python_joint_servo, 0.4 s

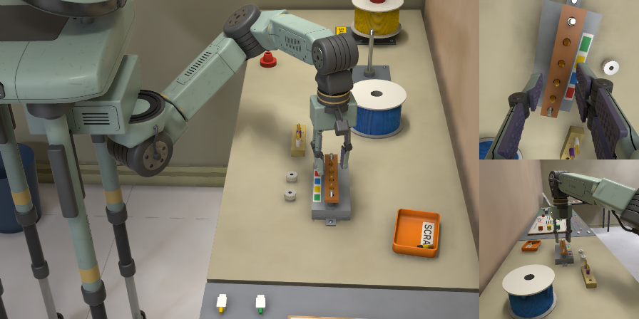R joints -48 116 69 103 59 102 15, 642 -86 810, 0 0 -100, -98 -19 0, 39. Torso joints 369. Base. Camera 579 -1369 1719, -8 81 -58, 100 7 -4
arm.servo_j([-0.838, 2.031, 1.196, 1.804, 1.025, 1.789, 0.264])
arm.gripper.move(0.039)
torso.move(0.369)
base.move(0.000, 0.000, 0.000)

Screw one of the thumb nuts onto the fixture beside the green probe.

arm.servo_j([-0.844, 2.057, 1.205, 1.795, 1.005, 1.777, -0.632])
torso.move(0.368)
